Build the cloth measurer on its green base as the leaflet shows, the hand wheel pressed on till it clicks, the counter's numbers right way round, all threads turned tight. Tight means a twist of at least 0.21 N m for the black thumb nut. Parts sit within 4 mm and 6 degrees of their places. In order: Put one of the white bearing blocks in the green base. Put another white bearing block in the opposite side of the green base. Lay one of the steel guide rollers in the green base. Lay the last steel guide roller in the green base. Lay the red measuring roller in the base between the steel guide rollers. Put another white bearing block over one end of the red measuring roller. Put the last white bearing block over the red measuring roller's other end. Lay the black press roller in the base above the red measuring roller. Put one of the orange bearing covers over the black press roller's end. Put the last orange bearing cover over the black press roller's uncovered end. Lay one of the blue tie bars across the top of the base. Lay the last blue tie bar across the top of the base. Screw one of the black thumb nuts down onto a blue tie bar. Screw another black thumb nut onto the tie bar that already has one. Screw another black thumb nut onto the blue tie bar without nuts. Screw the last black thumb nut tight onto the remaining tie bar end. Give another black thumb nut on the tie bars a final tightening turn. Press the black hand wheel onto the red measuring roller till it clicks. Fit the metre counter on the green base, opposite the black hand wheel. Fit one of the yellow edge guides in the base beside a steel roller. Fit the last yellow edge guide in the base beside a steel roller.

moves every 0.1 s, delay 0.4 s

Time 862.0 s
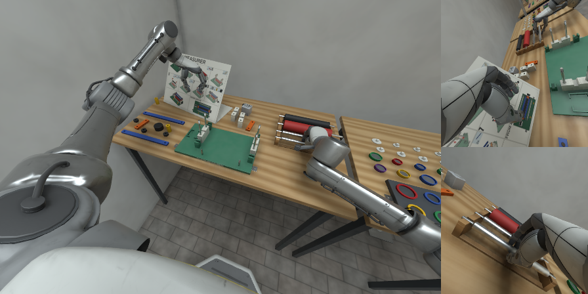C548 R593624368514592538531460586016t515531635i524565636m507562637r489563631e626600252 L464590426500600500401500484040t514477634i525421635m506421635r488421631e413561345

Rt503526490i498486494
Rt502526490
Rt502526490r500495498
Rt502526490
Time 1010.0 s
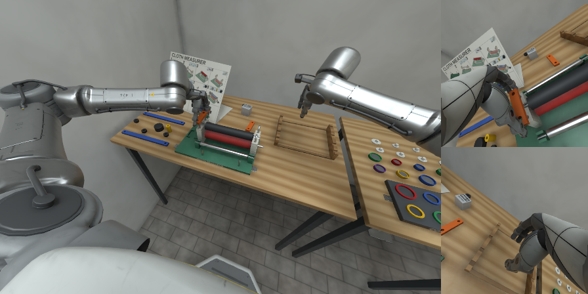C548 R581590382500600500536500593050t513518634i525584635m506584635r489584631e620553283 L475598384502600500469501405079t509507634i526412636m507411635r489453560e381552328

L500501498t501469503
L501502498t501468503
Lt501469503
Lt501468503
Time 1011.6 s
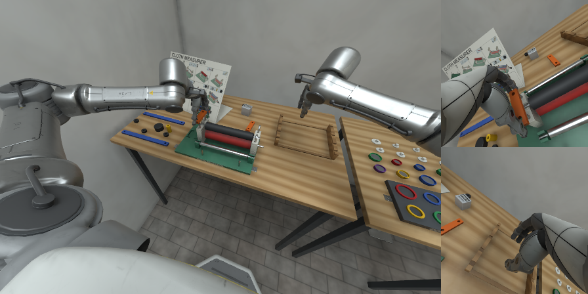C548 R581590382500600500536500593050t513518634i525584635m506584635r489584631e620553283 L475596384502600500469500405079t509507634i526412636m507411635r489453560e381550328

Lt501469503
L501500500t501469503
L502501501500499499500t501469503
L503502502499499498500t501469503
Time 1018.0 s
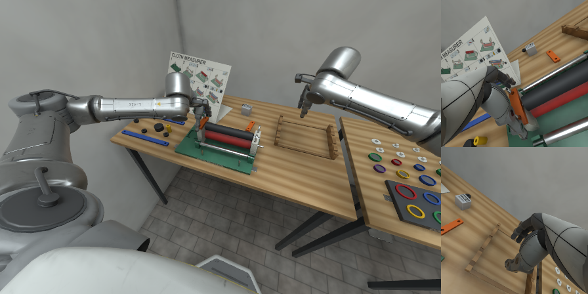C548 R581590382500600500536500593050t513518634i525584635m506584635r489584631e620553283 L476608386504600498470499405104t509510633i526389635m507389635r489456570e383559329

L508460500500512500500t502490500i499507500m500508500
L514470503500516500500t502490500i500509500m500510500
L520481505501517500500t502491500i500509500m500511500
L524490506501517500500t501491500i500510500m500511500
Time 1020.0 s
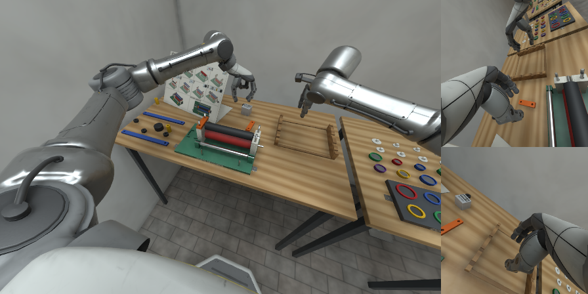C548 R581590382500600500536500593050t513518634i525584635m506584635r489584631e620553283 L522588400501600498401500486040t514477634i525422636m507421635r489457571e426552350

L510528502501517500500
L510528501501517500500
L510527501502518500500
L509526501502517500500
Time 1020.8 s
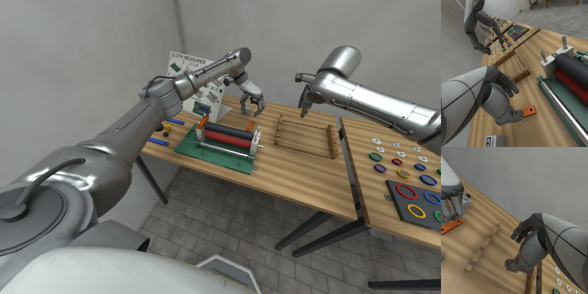C548 R581590382500600500536500593050t513518634i525584635m506584635r489584631e620553283 L533611403501600499408501539040t514477634i525422636m507421635r489457571e454561350

hold
hold
hold
L499499497
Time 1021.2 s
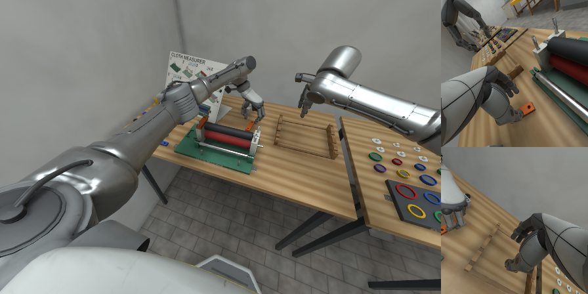C548 R580590382500600500536500593050t513518634i525584635m506584635r489584631e620553282 L534619404500600500412500547040t514477634i525422636m507421635r489457571e464563348

hold
L497507497e510498499
L496517497e511503497
L496522498500500500500e514507495
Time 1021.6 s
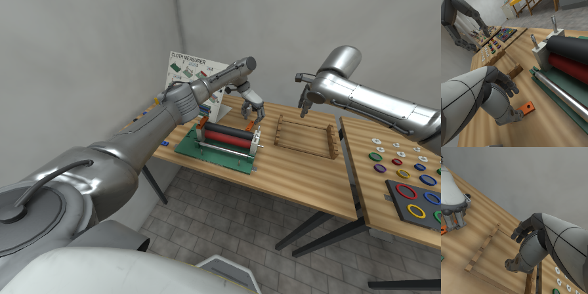C548 R580590382500600500536500593050t513518634i525584635m506584635r489584631e620553283 L535619404500600500412500547040t514477634i525422636m507421635r489457571e464563348

L497522497
L499518497
L499515497
L498509496
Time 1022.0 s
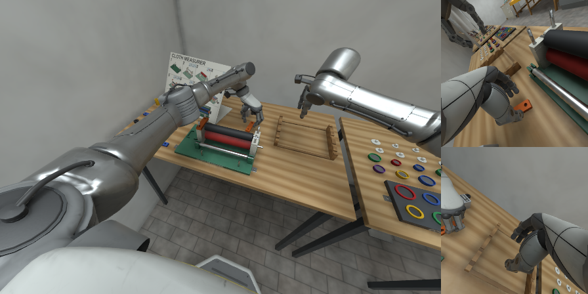C548 R580591382500600500536500593050t513518634i525584635m506584635r489584631e620554283 L534626404500600500412500547040t514477634i525422636m507421635r489457571e465565347

L498502496
hold
Li501500500m500501500
Lt501496501i500504500m500504500
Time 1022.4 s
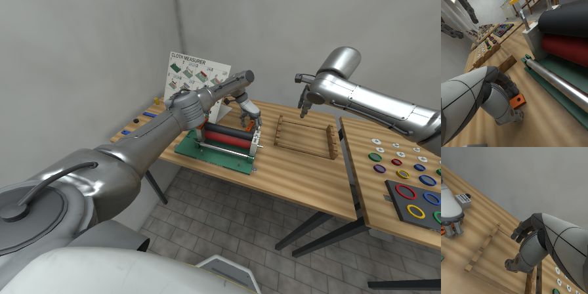C548 R580590382500600500536500593050t513518634i525584635m506584635r489584631e620553283 L534632404500600500412500547040t514478634i525422635m507422635r489457571e468568346

Li500505500m500505500
Lt501495500i500505500m500505500
Lt501494500i500505500m500505500
Lt501494500i500505500m500505500
Li500506500m500505500
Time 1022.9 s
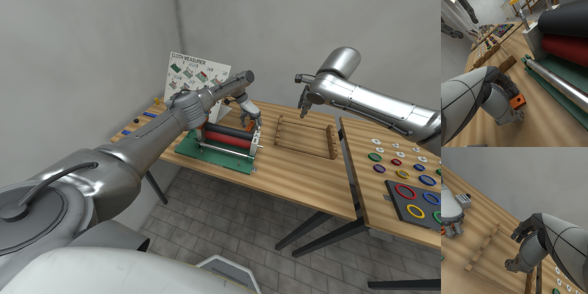C548 R581590382500600500536500593050t513518634i525584635m506584635r489584631e620553283 L534632405500600500412500547037t514477634i525424636m507424635r489457571e469567346

Lt501492500i500506500m500505500
Lt501492499i500506500m500505500
L499503496t502491499i500506500m500505500
Lt502490499i500506500m500505500
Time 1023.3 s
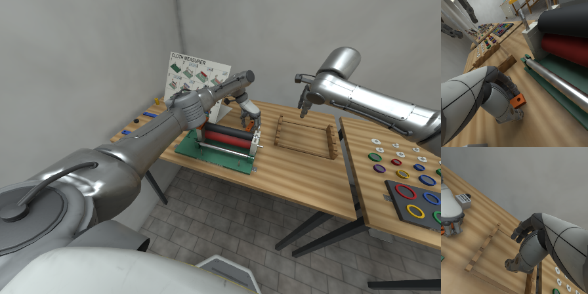C548 R581590382500600500536500593050t513518634i525584635m506584635r489584631e620553283 L534632405499600500412499547029t514475635i525430636m507430635r489457571e469567346

Lt501494499i500503500m500501500
Lt502483496i499506498m500505497r500500498
Lt503472491i498510495m499510494r500500497
Lt504466488i497513494m499513493r500500497
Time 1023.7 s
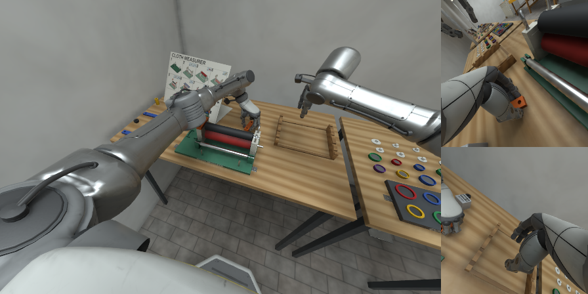C548 R581590382500600500536500593050t513518634i525584635m506584635r489584631e620553283 L534632405499600500412499547022t514474635i526437636m507436636r489457571e469567346

Lt504467489i497514494r500500497
Lt503468489r500500497
Lt503468489i498515494m500513494r500500497
Lt503468489r500500497
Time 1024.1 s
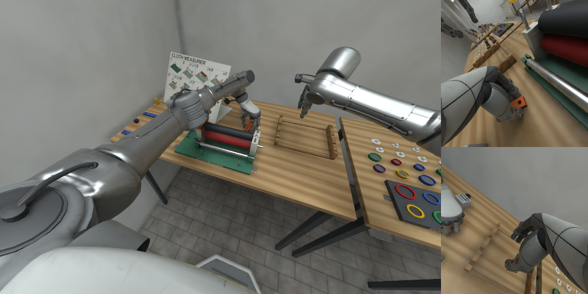C548 R581590382500600500536500593050t513518634i525584635m506584635r489584631e620553283 L534632405499600500412499547019t515472635i526438636m506437635r489456569e469567346

Lt503468489r500499497
L499491496t503468489r500499497
L499475495t503468489
L498459492500499500500t503468489r500499498
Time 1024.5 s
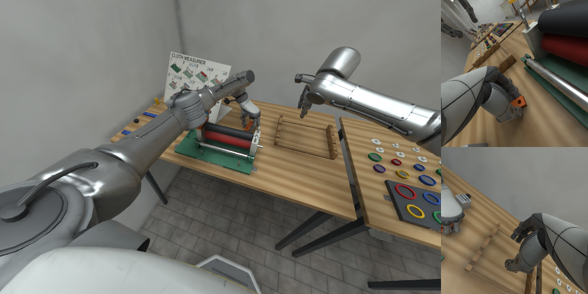C548 R581590382500600500536500593050t513518634i525584635m506584635r489584631e620553283 L534632405499600500412499547018t515472635i526438635m507437635r489456565e469567346

L497451486500498500500t503468489
L497449482500497499500t503468489r500499499e470484507
L499450482500497499500t503468489r499499499e477481505
L499452482499497500500t504468489e485479504
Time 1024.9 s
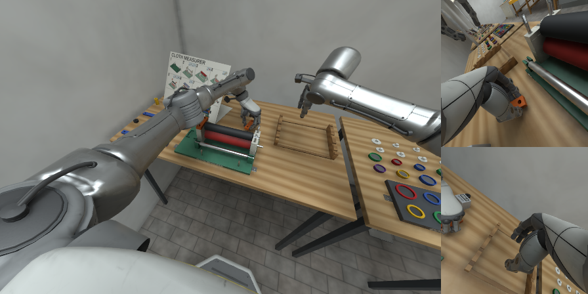C548 R580590382500600500536500593050t513518634i525584635m506584635r489584631e620553282 L533626404499600500412499547018t515471635i526438635m508436635r489455562e461565348

L500452481499497500500t504468489
L500455476499497500500t504468489
L499460469499497500500t504468489
L499469462t504468489
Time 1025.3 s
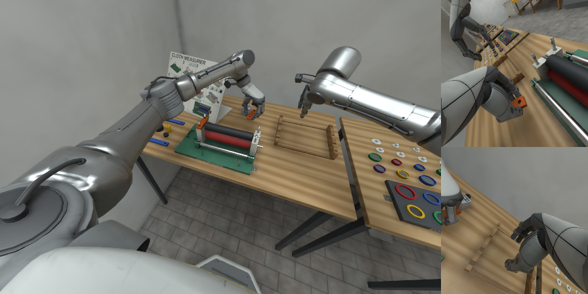C548 R581590382500600500536500593050t513518634i525584635m506584635r489584631e620553283 L533604397499600501410499544018t515471635i526438635m508436635r489454560e448557351

L499479455500497499500t504468489
L499491451499497499500t504468489e476499498
L499499450499497500500t504468489
L499510455499497500500t504468489
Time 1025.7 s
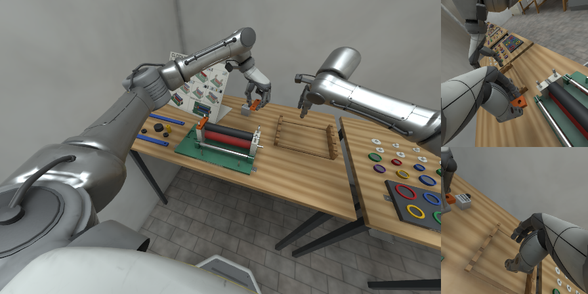C548 R580590382500600500536500593050t513518634i525584635m506584635r489584631e620553283 L533586386499600501408499539018t515471635i526438635m508436635r488454560e439551351

L500521462499498500500t504468489
L500526475499498500500t504468489
L500523488t504468489
L499515496t504468489
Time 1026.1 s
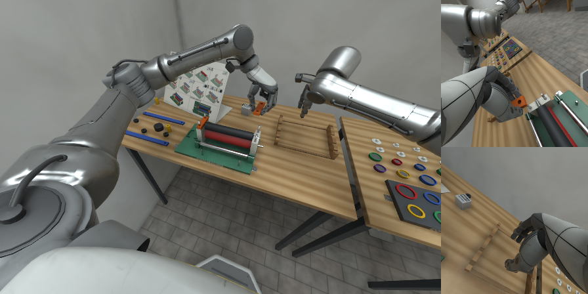C548 R581590382500600500536500593050t513518634i525584635m506584635r489584631e620553283 L533583365499600501406499535018t515471635i526438635m508436635r488454560e428551350

Lt504468489
Lt504468489
Lt504468489
Lt504468489
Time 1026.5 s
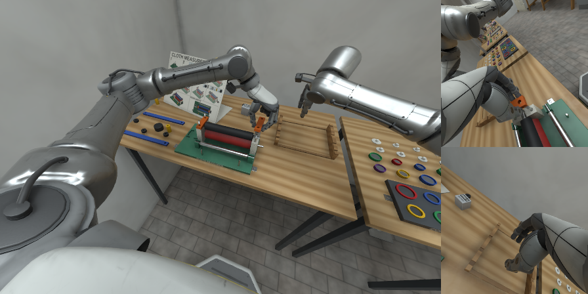C548 R581590382500600500536500593050t513518634i525584635m506584635r489584631e620553283 L533593356499600500406499533018t515471635i526438635m508436635r488454560e426556349

L500501499500499500500t505468489
L500503499500498500500t505468489
L500505499500498500500t505468489
L500505499t505468489
L500505499t505468489
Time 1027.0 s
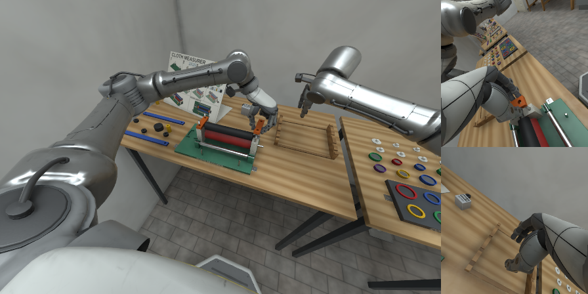C548 R581590382500600500536500593050t513518634i525584635m506584635r489584631e620553283 L532594357499600500405499533018t515471635i526438635m508436635r488454560e425557349

L500505499t505468489
L500505499t505468489
L500505498t505468489
L499505498t505468489
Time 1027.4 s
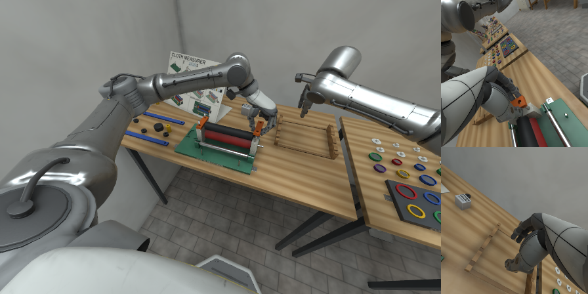C548 R581590382500600500536500593050t513518634i525584635m506584635r489584631e620553283 L533596357499600500405499531018t515471635i526438635m508436635r488454560e425558349

L499504498
L500505498
L500505498
L500505498
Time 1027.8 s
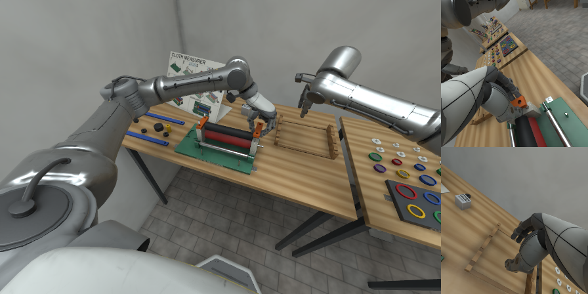C548 R581590382500600500536500593050t513518634i525584635m506584635r489584631e620553283 L533599357499600500405499531018t515471635i526438635m508436635r488454560e425560349

L500505498
L500506498
L500509498500499500500
L499511498
